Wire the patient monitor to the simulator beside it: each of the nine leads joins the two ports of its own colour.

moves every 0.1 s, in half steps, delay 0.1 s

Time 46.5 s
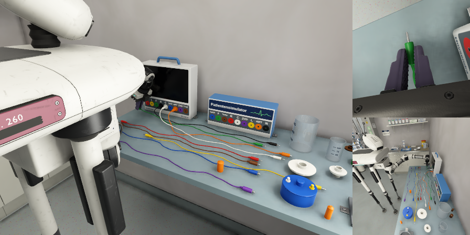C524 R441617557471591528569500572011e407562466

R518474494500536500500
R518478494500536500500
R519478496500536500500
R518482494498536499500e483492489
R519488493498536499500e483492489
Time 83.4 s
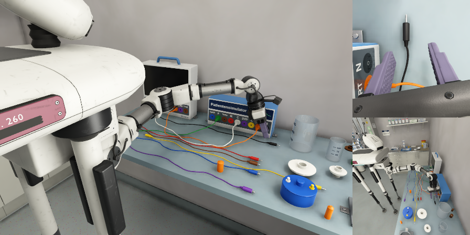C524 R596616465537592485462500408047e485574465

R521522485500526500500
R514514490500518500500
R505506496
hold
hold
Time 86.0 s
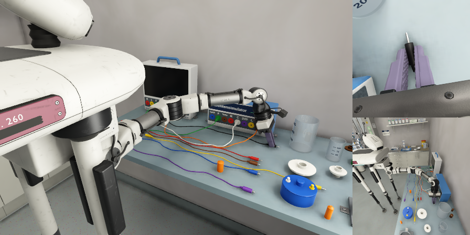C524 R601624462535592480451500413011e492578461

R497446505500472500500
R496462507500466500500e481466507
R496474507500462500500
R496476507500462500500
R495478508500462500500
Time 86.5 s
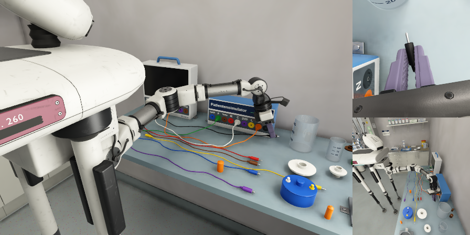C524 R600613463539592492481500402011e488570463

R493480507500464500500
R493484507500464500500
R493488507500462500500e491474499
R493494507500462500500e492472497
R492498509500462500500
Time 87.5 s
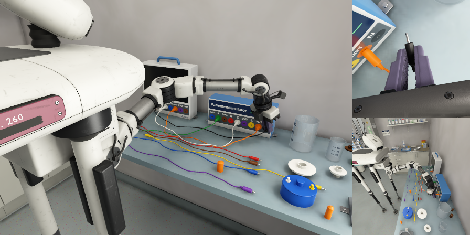C524 R596610467535592519546500411011e486561462

R491514506500462500500e505488492
R491514506500462500500e508488491
R491514506500462500500e511494490
R492514509500464500500e512498491
R494512513500466500500e515502491
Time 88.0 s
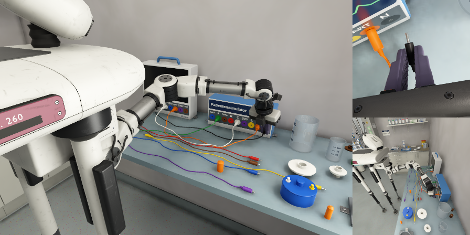C524 R594614470525592531577500436011e489558459

R501508517500474500500e519502488
R510506522500482500500
R508500517
hold
hold
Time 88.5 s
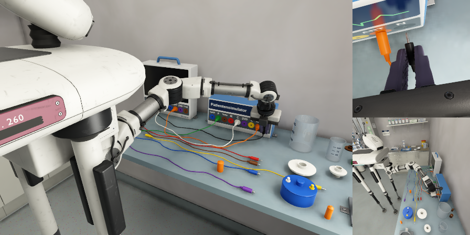C524 R595616473521592534585500448011e493559457

hold
R504500505
R506500509
R506500509
R506500509
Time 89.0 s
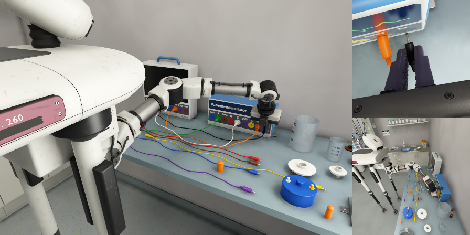C524 R596616475521592534585500448011e494560457

R509500512
R512500519
R514500523
R516502524
R514502523
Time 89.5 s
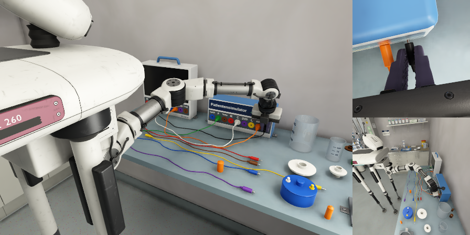C524 R597615478519592533585501448011e497562455

R510502514
R506502506
R500502500
hold
R500500500
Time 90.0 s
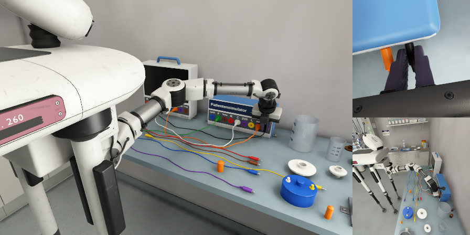C524 R597616478521592534585500448011e495562456

hold
hold
R500500500503500499513
hold
R501500498500500500500
hold
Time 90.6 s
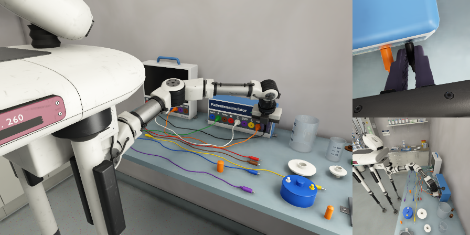C524 R598616478521592535585500448021e495562456

R500500500
hold
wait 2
R494480487500508500500e488484504
R487462475500518500500e473470509
R481468469500528500500
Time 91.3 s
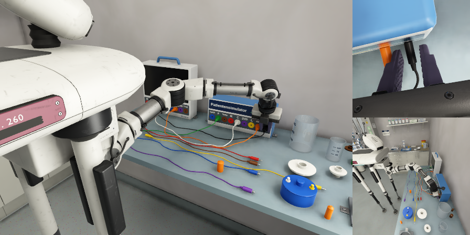C524 R597613476522591534583500444024e493558457

R481488469500534500500
R483500471500538500500
R481500469499538502500
R482500468499538502500e465500518
R481502469500538500500e465500518
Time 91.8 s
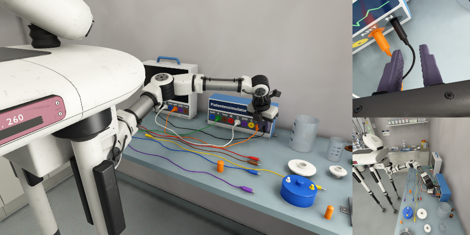C524 R592610468532591525560501420024e483558463

R481500469498538499500e465504518
R480500468497538501500
R480502468499538502500
R481502469500536500500
R481500469500536500500
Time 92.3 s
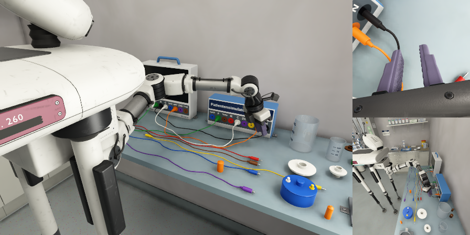C524 R587610460538591513531500405024e476559466

R480500468499538502500e479510511
R479502470499538502500e479512511
R480504468500538500500e482516510
R480510468500538500500e482520510
R479514470500538500500e485522509
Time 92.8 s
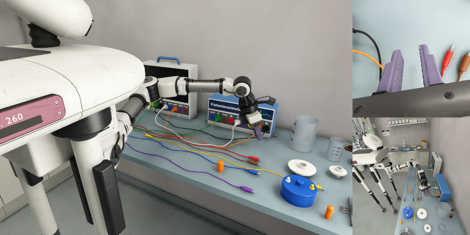C524 R581610450540591497492501400024e469564470

R477520469499538502500e488526509
R477528469499538502500e488530509
R479530470498536499500e490532508
R479528470498534499500e491528506
R483520478499526502500
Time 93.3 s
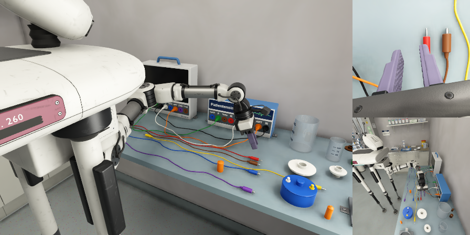C524 R575617442537591483458500409024e466572472

R490514486499518502500
R495506492500510500500
hold
hold
hold
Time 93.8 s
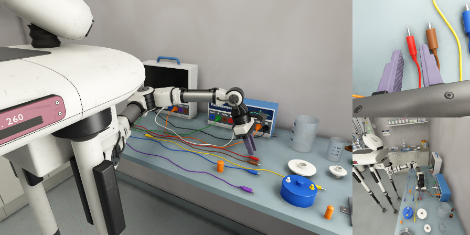C524 R573619439535591479447500415024e465574473

R508512498500498500500
R513522494
R510524495500498500500
R507520497
R504518498
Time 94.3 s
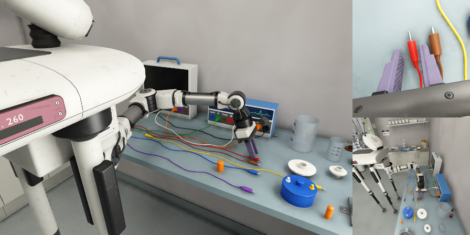C524 R575624438535591479448500414024e467576472

R501516498
R500510500
hold
hold
R500500500500500500476
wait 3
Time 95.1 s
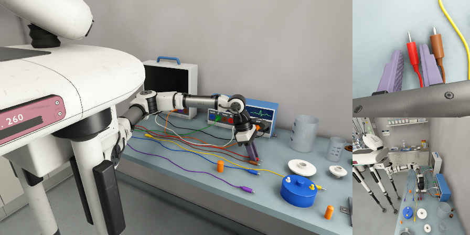C524 R575626438535591479449500414024e468577472

hold
hold
hold
hold
R499474502500492500500e498476499
R499450506500484500500e497460498
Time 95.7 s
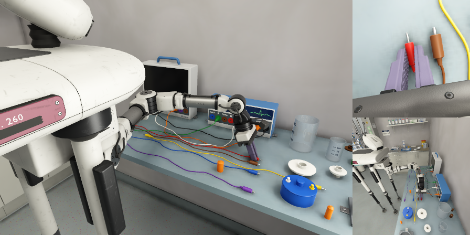C524 R575624438535591480451500413011e467575472

R496446518500474500500
R492454532500468500500
R490464543500466500500
R489470545500466500500
R487476544500464500500e477470500
